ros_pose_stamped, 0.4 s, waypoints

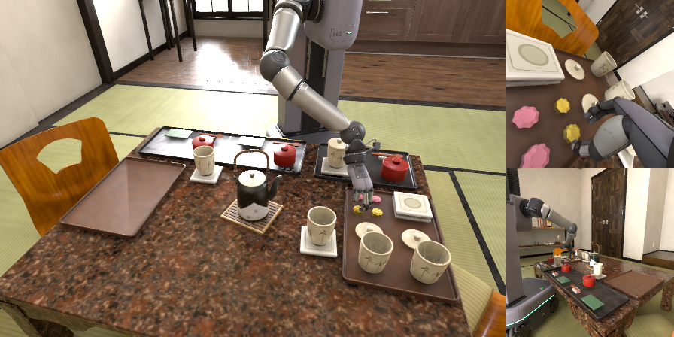R 566 -124 370, 0 0 -100, 99 -12 0, 38, tips 13 15 104, 20 65 105, 5 65 105, -8 34 56. Base. Camera 1159 -591 996, -79 20 -58, 26 97 -3
pose: {position: {x: 0.5656, y: -0.1241, z: 0.3701}, orientation: {x: -0.747, y: -0.665, z: 0.001, w: 0.002}}
gripper: {position: 0.0375}
thumb: {thumb_x: 0.0127, thumb_y: 0.0145, thumb_z: 0.1040}
index: {index_x: 0.0195, index_y: 0.0647, index_z: 0.1051}
middle: {middle_x: 0.0050, middle_y: 0.0645, middle_z: 0.1053}
ring: {ring_x: -0.0082, ring_y: 0.0337, ring_z: 0.0557}
base: {forward: 0.0000, left: 0.0000, turn_left: 0.000}

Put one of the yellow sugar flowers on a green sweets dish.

pose: {position: {x: 0.5649, y: -0.1238, z: 0.3430}, orientation: {x: -0.747, y: -0.665, z: 0.001, w: 0.002}}
gripper: {position: 0.0420}
thumb: {thumb_x: 0.0127, thumb_y: 0.0116, thumb_z: 0.1040}
index: {index_x: 0.0195, index_y: 0.0667, index_z: 0.1051}
middle: {middle_x: 0.0050, middle_y: 0.0665, middle_z: 0.1053}
ring: {ring_x: -0.0082, ring_y: 0.0335, ring_z: 0.0560}
